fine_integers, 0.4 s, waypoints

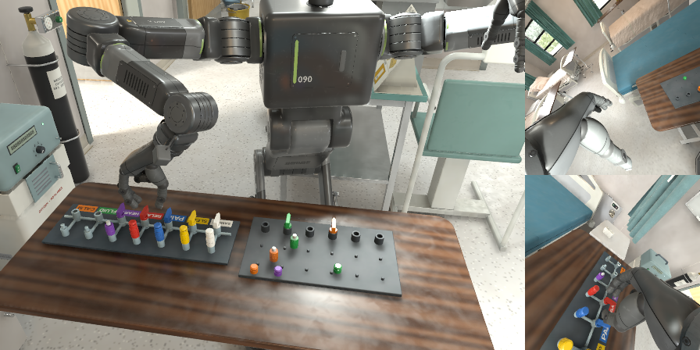R 394 -406 965, 0 -1 -100, -25 -97 1, 32, tips 15 24 124, 23 70 125, 6 70 125, -10 41 64, -21 39 58. L 353 268 1226, 0 0 -100, -100 0 0, 96, tips 15 12 123, 21 -106 124, 4 -106 125, -13 -107 122, -28 -104 102. Base. Camera 1052 -239 1476, -82 8 -57, 9 100 0
39424,-40644,96516,31098,-3996,63,3174,1471,2351,12375,2348,7033,12536,639,7017,12499,-1012,4146,6375,-2135,3922,5771,35254,26768,122635,-22224,22195,21,9600,1505,1198,12309,2108,-10567,12423,400,-10621,12529,-1253,-10688,12155,-2815,-10438,10221,0,0,0

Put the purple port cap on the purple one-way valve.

46470,-27496,96456,31010,-4517,-9,3233,1471,2364,12478,2346,7054,12540,636,6980,12566,-1010,4001,6610,-2125,3919,5866,35349,26862,122563,-22229,22203,17,9600,1505,1197,12309,2108,-10566,12423,400,-10621,12529,-1253,-10688,12155,-2815,-10438,10221,9,3,-1
